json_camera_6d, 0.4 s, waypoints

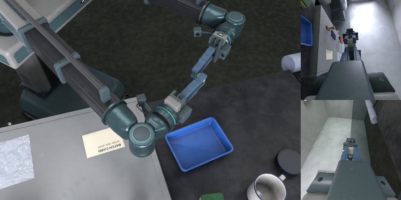R 137 -53 725, 66 -62 43, -2 56 83, 15. L 127 -79 743, -57 67 -47, 1 -56 -83, 14. Camera 820, 1 -56 -83
{"right": {"position": [0.137, -0.053, 0.725], "rotation": [0.750, 0.556, -0.359, -0.015, 0.557, 0.831], "gripper": 0.015}, "left": {"position": [0.127, -0.079, 0.743], "rotation": [0.819, 0.480, -0.314, 0.013, -0.563, -0.826], "gripper": 0.014}}

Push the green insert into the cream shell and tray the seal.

{"right": {"position": [0.134, -0.058, 0.728], "rotation": [0.763, 0.543, -0.351, -0.017, 0.559, 0.829], "gripper": 0.000}, "left": {"position": [0.124, -0.082, 0.745], "rotation": [0.831, 0.467, -0.303, 0.014, -0.562, -0.827], "gripper": 0.000}}
